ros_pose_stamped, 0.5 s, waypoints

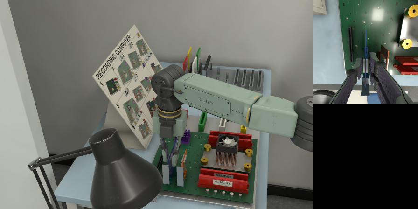R 726 200 85, 2 1 -100, -100 0 -2, 15. Base. Camera 509 1024 809, 24 -81 -54, -97 -25 -5
pose: {position: {x: 0.7255, y: 0.1997, z: 0.0849}, orientation: {x: -0.709, y: 0.706, z: -0.004, w: 0.010}}
gripper: {position: 0.0146}
base: {forward: 0.0000, left: 0.0000, turn_left: 0.000}

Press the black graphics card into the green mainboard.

pose: {position: {x: 0.7255, y: 0.1997, z: 0.0935}, orientation: {x: -0.709, y: 0.706, z: -0.002, w: 0.010}}
gripper: {position: 0.0193}
base: {forward: 0.0001, left: -0.0001, turn_left: 0.000}
